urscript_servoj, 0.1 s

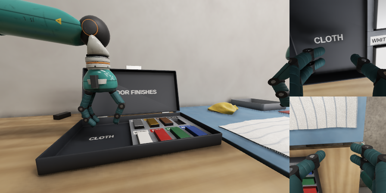R joints 92 90 -56 117 -77 94 32, 430 -300 151, 0 1 -100, -94 -34 0, 46, tips 0 -32 146, 12 31 147, -12 31 147. L joints 104 70 -76 119 -89 82 -7, 455 171 81, 8 -1 -100, 18 -98 3, 46, tips 0 32 145, 12 -31 146, -12 -31 146. Torso joints 418. Base. Camera 193 13 190, 98 14 -14, 14 -99 0
servoj([1.6094, 1.5642, -0.9761, 2.0496, -1.3420, 1.6437, 0.5563]) # right
rq_move(163) # right
set_thumb([0.000, -0.032, 0.146]) # right
set_index([0.012, 0.031, 0.147]) # right
set_middle([-0.012, 0.031, 0.147]) # right
servoj([1.8175, 1.2199, -1.3350, 2.0730, -1.5564, 1.4269, -0.1245]) # left
rq_move(161) # left
set_thumb([0.000, 0.032, 0.145]) # left
set_index([0.012, -0.031, 0.146]) # left
set_middle([-0.012, -0.031, 0.146]) # left
set_torso([0.418])
set_base([0.000, 0.000, 0.0000])

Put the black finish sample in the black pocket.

servoj([1.6098, 1.5635, -0.9761, 2.0501, -1.3428, 1.6447, 0.5576]) # right
rq_move(162) # right
servoj([1.7463, 1.4287, -1.3102, 2.1593, -1.5570, 1.3814, -0.2934]) # left
set_thumb([0.000, 0.033, 0.145]) # left
set_middle([-0.012, -0.032, 0.146]) # left
set_base([0.000, 0.000, -0.0001])
